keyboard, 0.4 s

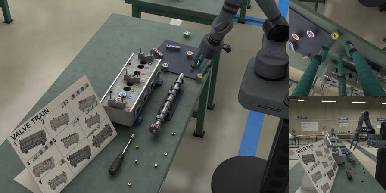R 267 1236 1610, -25 95 16, 72 30 -63, 52. Base. Camera 1320, 0 66 75, 100 -1 0

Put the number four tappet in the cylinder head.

> d13 f13 w10 i1 j1
